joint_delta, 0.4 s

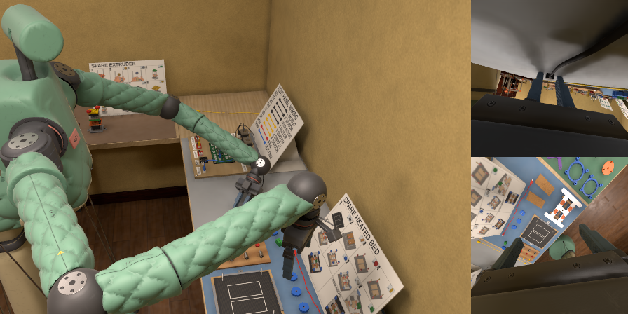R joints 97 75 -89 98 -87 97 -117, 729 -596 434, 0 0 -100, -65 -76 0, 110. L joints 56 33 -81 74 121 -81 75, 726 84 15, -57 -58 -58, 71 -70 0, 25. Torso joints 813. Base. Camera 423 -1307 1246, 17 81 -56, 98 -19 2

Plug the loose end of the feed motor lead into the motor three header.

R500500500499500500500500 L501504501506500500504475 B500500500
